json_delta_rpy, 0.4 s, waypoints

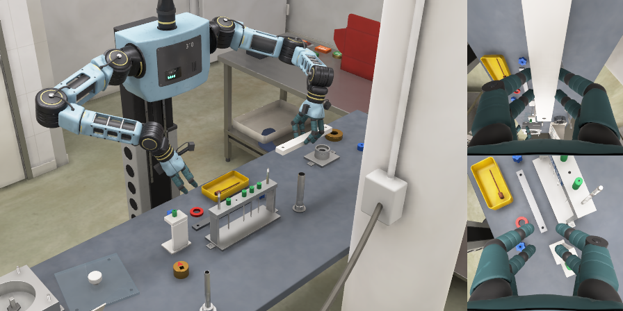R 401 -218 200, 18 44 -88, 91 -41 -2, 29, tips 19 -23 131, 19 23 131, -19 23 131, -19 -23 131. L 529 203 255, -1 -26 -97, 100 -3 0, 27, tips 19 21 130, 19 -22 131, -19 -22 131, -19 21 130. Base. Camera 1634 -1195 1269, -61 59 -52, 69 72 0

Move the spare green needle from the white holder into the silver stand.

{"right": {"position": {"x": 27.6, "y": -61.8, "z": -15.4}, "rotation": {"roll": -1.6, "pitch": -0.4, "yaw": -7.2}, "thumb": {"thumb_x": 0.0, "thumb_y": -0.1, "thumb_z": 0.0}, "index": {"index_x": 0.0, "index_y": 0.1, "index_z": -0.1}, "middle": {"middle_x": 0.0, "middle_y": 0.1, "middle_z": -0.1}, "ring": {"ring_x": 0.0, "ring_y": -0.1, "ring_z": -0.1}}, "left": {"position": {"x": 0.1, "y": 0.0, "z": 0.4}, "grip": 0.11, "thumb": {"thumb_x": -0.1, "thumb_y": -24.1, "thumb_z": -9.3}, "index": {"index_x": -1.0, "index_y": 38.0, "index_z": -22.0}, "middle": {"middle_x": -1.0, "middle_y": 37.9, "middle_z": -21.9}, "ring": {"ring_x": -1.0, "ring_y": -37.0, "ring_z": -22.0}}, "base": {"forward": 0.0, "left": -0.1, "turn_left": 0.0}}
